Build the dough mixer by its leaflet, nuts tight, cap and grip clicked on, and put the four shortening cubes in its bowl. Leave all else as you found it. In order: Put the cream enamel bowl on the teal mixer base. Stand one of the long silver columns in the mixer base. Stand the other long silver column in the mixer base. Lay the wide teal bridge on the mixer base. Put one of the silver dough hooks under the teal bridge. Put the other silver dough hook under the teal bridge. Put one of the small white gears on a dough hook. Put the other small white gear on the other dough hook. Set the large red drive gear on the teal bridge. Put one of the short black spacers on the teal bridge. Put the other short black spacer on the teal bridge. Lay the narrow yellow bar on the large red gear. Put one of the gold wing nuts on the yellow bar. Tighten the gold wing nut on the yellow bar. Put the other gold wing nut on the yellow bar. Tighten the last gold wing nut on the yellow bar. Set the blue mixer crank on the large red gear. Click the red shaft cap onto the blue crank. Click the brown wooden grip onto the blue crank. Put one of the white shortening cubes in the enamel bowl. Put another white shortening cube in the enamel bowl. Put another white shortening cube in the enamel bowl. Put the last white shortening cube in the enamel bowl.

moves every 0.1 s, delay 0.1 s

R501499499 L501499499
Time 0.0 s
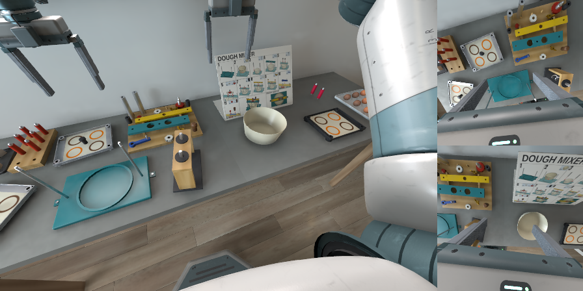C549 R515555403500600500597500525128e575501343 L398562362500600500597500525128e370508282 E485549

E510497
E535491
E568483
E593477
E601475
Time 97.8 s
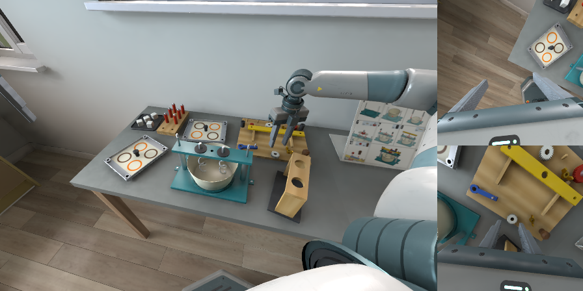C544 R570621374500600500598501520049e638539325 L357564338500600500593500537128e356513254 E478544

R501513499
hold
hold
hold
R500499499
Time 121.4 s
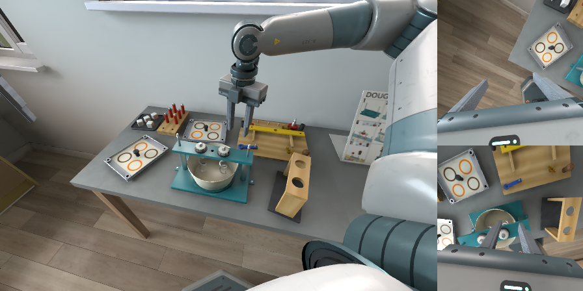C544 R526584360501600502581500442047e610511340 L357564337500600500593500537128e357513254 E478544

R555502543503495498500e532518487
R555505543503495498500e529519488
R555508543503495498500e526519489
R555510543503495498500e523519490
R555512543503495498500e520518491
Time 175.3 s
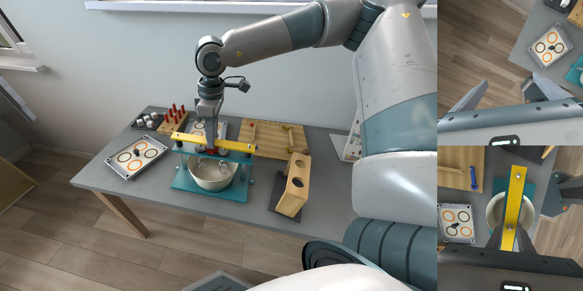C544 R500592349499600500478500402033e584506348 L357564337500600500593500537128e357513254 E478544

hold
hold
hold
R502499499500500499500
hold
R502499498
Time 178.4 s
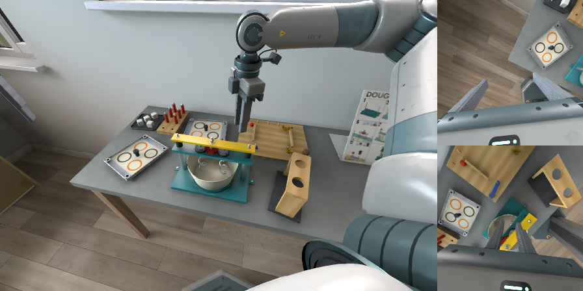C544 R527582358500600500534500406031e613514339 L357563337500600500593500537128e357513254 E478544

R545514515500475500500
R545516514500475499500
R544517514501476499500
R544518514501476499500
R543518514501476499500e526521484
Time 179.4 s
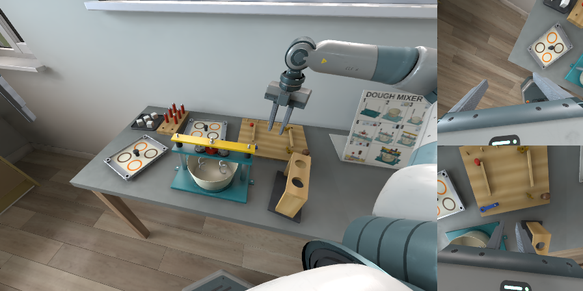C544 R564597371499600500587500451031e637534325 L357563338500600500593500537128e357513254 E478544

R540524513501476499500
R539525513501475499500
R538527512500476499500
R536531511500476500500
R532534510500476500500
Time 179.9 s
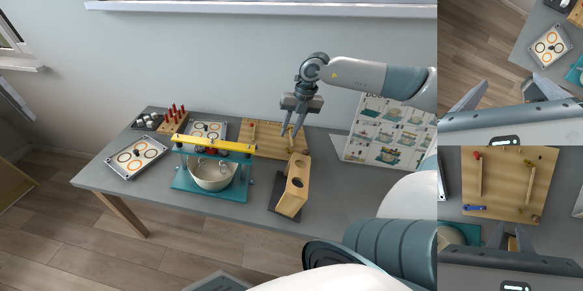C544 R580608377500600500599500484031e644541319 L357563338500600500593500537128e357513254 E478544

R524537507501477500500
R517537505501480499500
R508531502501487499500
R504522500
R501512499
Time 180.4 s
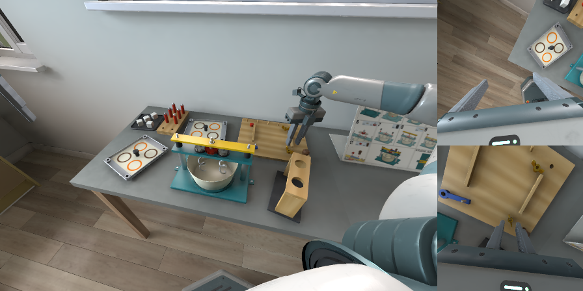C544 R588623379500600500599500512031e645545317 L357563338500600500593500537128e357513254 E478544

hold
hold
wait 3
R499499499
R498498499
hold
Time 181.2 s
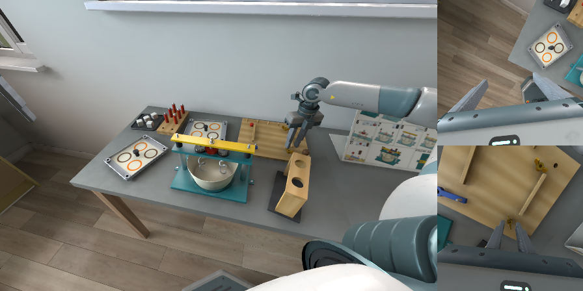C544 R588626379500600500599499513031e645546317 L357563338500600500593500537128e357513254 E478544

hold
hold
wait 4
R500504499500496500500e498496502
R500510498500492500500
R500517499500488501500
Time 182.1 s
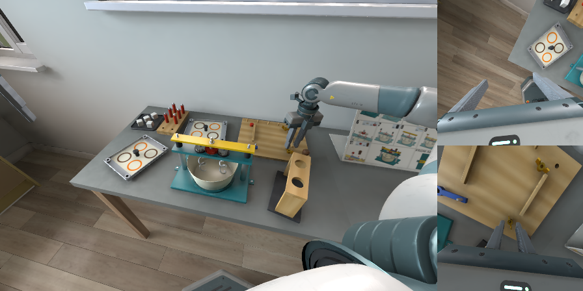C544 R588627379500600500599500516031e645545317 L357563338500600500593500537128e357513254 E478544

R500521499500486500500
R500520499500489500500
R500515499500492500500
hold
hold
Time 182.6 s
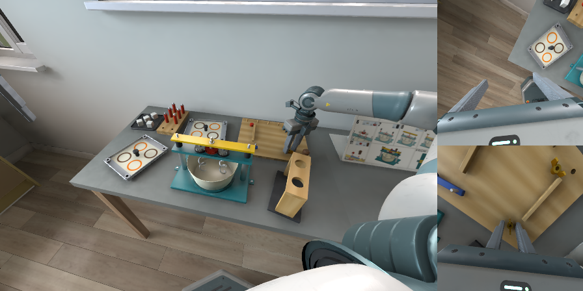C544 R588634379500600500595500530031e644546318 L357563338500600500593500537128e357513254 E478544

R500500498
hold
R500499499500500500476
hold
hold
hold
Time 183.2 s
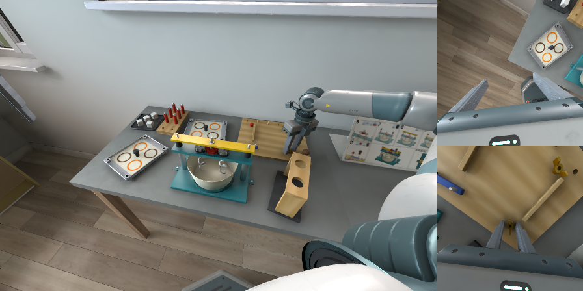C544 R588634379500600500595500531031e644546318 L357563338500600500593500537128e357513254 E478544

hold
hold
hold
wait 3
R500492499
R499484499
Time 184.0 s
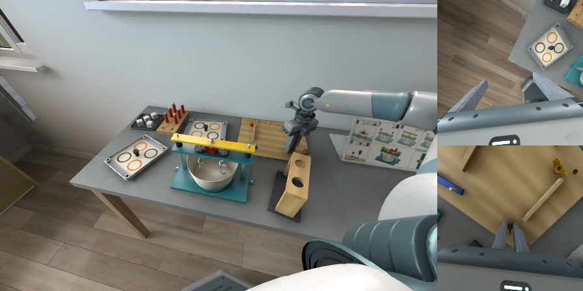C544 R588634379500600500595500531016e644546318 L357563338500600500593500537128e357513254 E478544

R496470498500498500500
R491459496500496500500
R477451494500493500500
R463450491500491500500
R451452489500489500500e479477523
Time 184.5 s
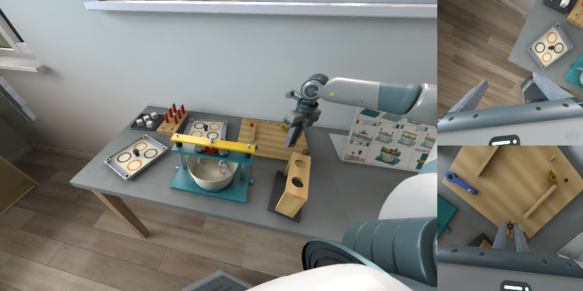C544 R582618378500600500593500537016e643543319 L357563338500600500593500537128e356513254 E478544

R444457488500489500500
R440460487500489500500
R439463486500489500500
R438464486500489500500
R438464486499489500500e458471531
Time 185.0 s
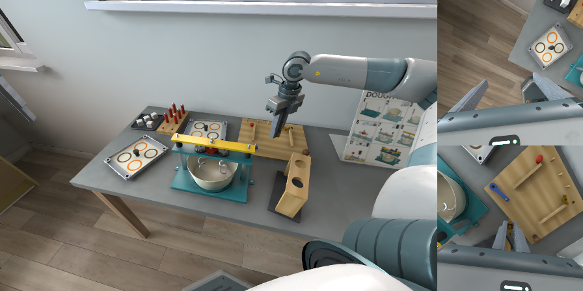C544 R558602373500600501586499551016e632533331 L357564338500600500593500537128e357513254 E478544

R437464486499489500500e454469530
R437465486500488500500e452469528
R437466486500488501500e451471525
R437466486500489501500e449472523
R436468486500489501500e445474522
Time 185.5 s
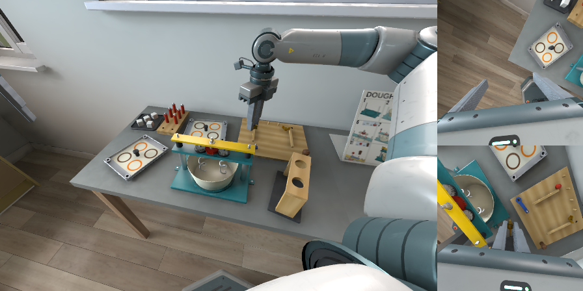C544 R532588368501600500576500565016e613520342 L357564337500600500593500537128e357513254 E478544

R435469486500489500500e442474520
R435471485500489500500e440476518
R434473485500489501500e438478515
R433476485500489501500e437481513
R433480485500488501500e435484510
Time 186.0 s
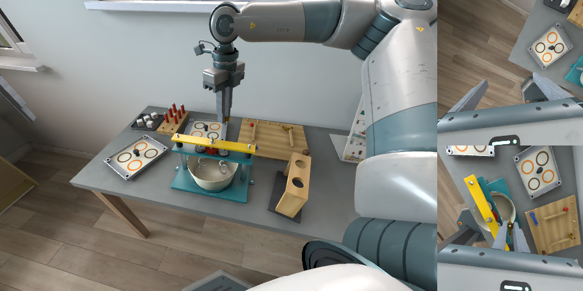C544 R504576363501600500565500576016e588510349 L357564337500600500593500537128e357513254 E478544

R432485485500488501500e433488509
R432492485500489500500e432492507
R435501486500490501500e435499506
R442512487500490501500e441506505
R457523490500491501500
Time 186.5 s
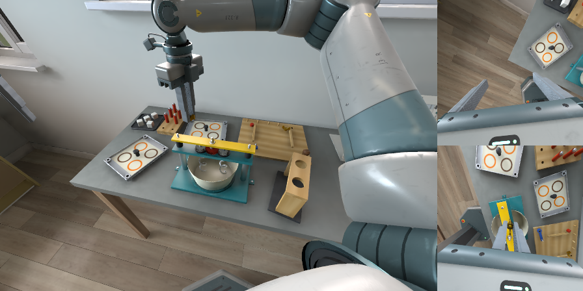C544 R477574357501600500552500585016e561506352 L357564337500600500593500537128e357513254 E478544

R473530494500493501500
R488528497
R497522498
R501512499
hold
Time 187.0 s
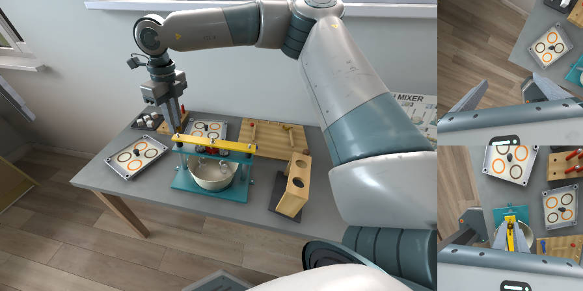C544 R469584356500600499547500588016e554512354 L357563337500600500593500537128e357513253 E478544

R501501499
hold
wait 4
R503499500
hold
hold
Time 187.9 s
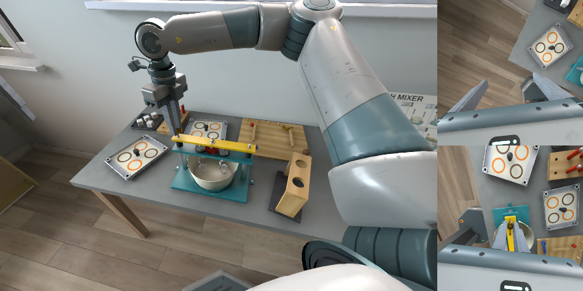C544 R470585356500600500547500588016e555512354 L357563337500600500593500537128e357513254 E478544

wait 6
R501500500
R501501501501499500500
R501504500
R501505500
R501506499500500500500
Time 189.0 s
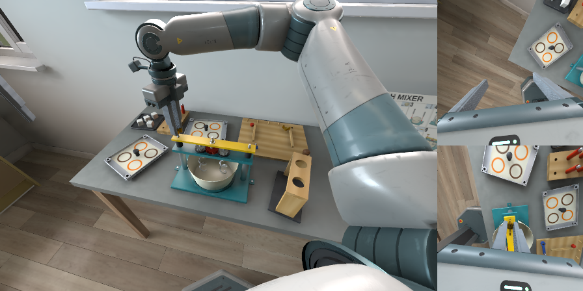C544 R470585356500600500546500589016e555512354 L357563337500600500593500537128e357513254 E478544

R501506499
R502506499
R502505499
hold
hold
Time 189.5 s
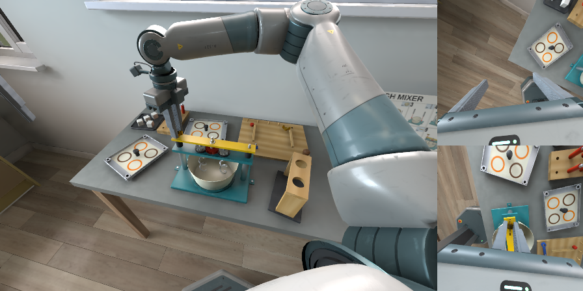C544 R470588356500600500546500589016e555514355 L357563337500600500593500537128e357513253 E478544

hold
R501500499500522500500e498494498
R501500499500544500500
R501500499500561500500
R501500499500566500500e496485494
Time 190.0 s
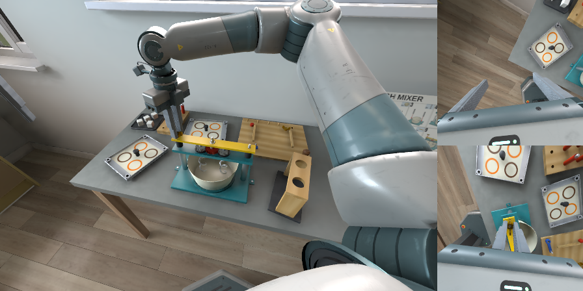C544 R470588356500600500570500572016e554511354 L357563337500600500593500537128e357513254 E478544

R501500499500568500500
R501500499500569500500
R501500499500569500500e495483492
R501500499500569500500
R501500499501568500500
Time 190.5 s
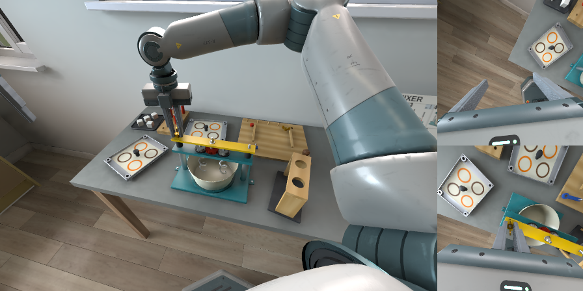C544 R469589356500600500598500482016e553504350 L357564337500600500593500537128e357513254 E478544

R501500499501568500500e493481489
R501500499500568500500
R501500499500569500500e490479487
R501500499500569500500
R501500499500569500500
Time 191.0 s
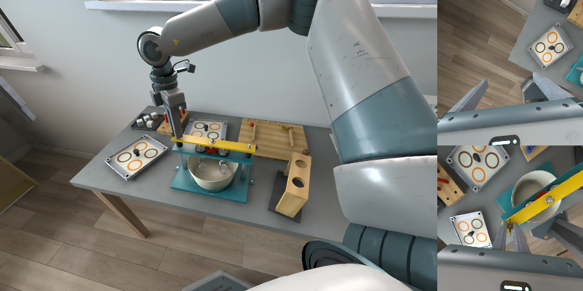C544 R470588356500600500539500408016e550495345 L357563337500600500593500537128e357513254 E478544

R501500499500568500500e487479485
R501500499500568500500
R501500499500568500500
R501500499500569500500
R501500499500569500500e480479479
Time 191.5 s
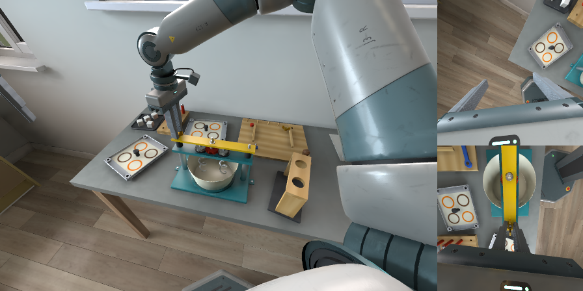C544 R470589356500600500445500417016e545485338 L357564337500600500593500537128e357513254 E478544

R501500499500569500500
R501500499500568499500
R501500499500568499500
R501500499500568500500
R501500499501569500500
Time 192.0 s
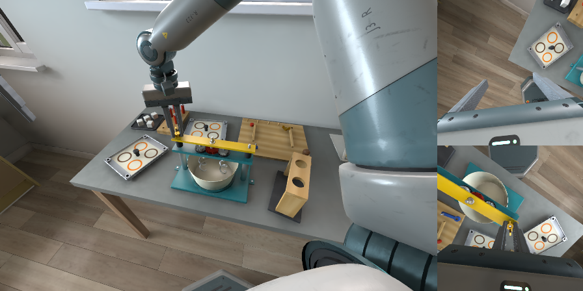C544 R470588356500600500400500500016e537476328 L357563337500600500593500537128e357513254 E478544

R501500499501569500500e481491485
R501500499500568499500e489497494
R501500499500568500500e496502501
R501500499500565500500e497503502
R501500499500546500500
